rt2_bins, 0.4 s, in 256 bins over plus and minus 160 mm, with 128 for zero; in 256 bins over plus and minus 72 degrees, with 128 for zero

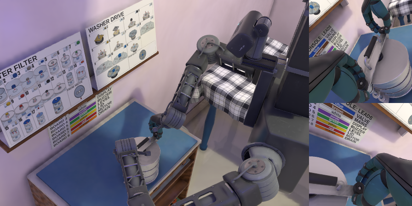R 468 -90 199, 0 0 -100, 74 -68 0, 29, tips 16 25 124, 24 68 125, 7 69 126, -10 41 57. L 525 93 198, 0 1 -100, -47 88 1, 30, tips 16 -25 125, 24 -69 126, 7 -70 126, -10 -42 56. Base. Camera 156 933 1390, 23 -69 -68, -93 -37 7

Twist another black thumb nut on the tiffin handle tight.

0 128 128 127 128 128 197 176 128 128 128 128 129 129 128 127 128 128 127 133 128 127 128 128 128 190 175 127 128 128 128 128 128 128 128 127 128 129 134 128 128 128
